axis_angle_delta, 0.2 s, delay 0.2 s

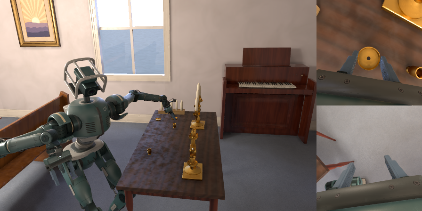R 376 -388 230, 41 -1 -91, 1 -100 1, 73. L 75 851 45, 38 32 -87, 65 -76 1, 53. Base. Camera 1350 -834 930, -62 71 -34, 76 65 -3

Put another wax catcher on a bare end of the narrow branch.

right position: 0.0 0.0 0.0
left position: 6.2 -6.6 4.1; rotation: -0.03 -0.02 -1.00 10.2; gripper: 4.3
base: 0.0 0.0 0.0
